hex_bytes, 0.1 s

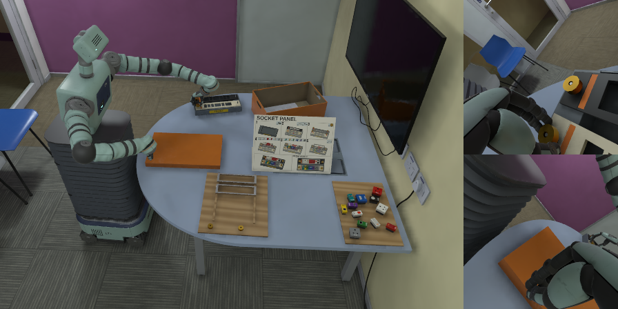R -387 1288 1346, 0 100 0, -9 0 100, 0, tips 13 35 104, 20 41 105, 5 41 105. L -190 1358 1907, 1 100 0, 97 -1 -23, 21, tips 12 -22 104, 21 -56 106, 6 -56 106. Base. Camera 1419, 1 68 73, 100 -2 0

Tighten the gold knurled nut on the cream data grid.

800800800800800800FFF8008008008008008008008008007F680780B7FC8045B39427FF8508007F37907F480179E7F4800800800
